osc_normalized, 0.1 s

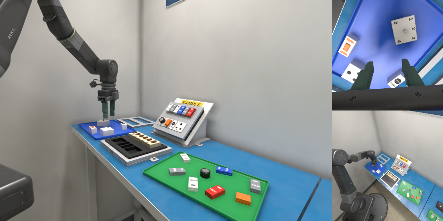R 576 -4 74, 0 0 -100, 98 21 -1, 52. Camera -59 -587 248, 90 40 -17, 41 -91 4

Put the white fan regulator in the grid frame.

[0.042, 0.105, -0.007, 0.001, 0.000, 0.060, 0.05]
